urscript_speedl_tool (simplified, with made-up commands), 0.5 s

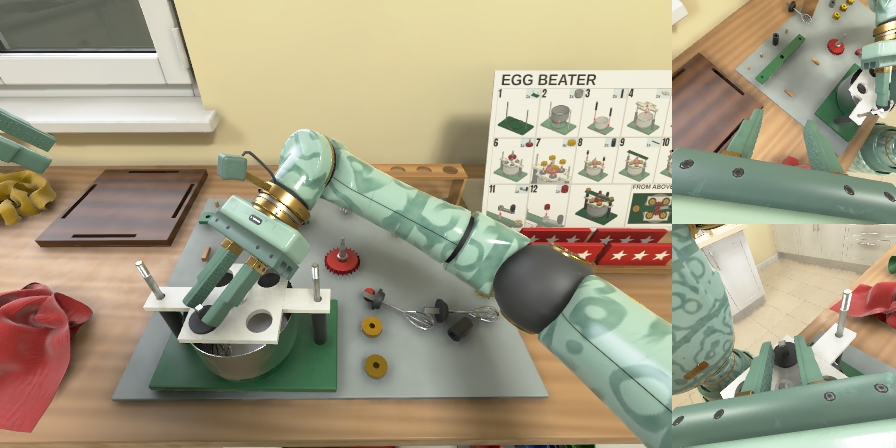R -144 300 198, -56 43 -71, -79 -1 62, 26. L -366 191 348, 53 79 30, 48 0 -87, 50. Base. Head 0 42. Camera 1280, 0 67 74, 100 0 0

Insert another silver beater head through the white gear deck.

right: speedl(in_tool([0.023, 0.030, -0.081, -0.24, -0.23, 0.16]), a=5)
right: rq_move(195)
left: speedl(in_tool([0.000, 0.000, 0.000, 0.00, 0.00, 0.00]), a=5)
left: rq_move(140)
set_base([0.000, 0.000, 0.000])
set_head([0.00, 0.00])
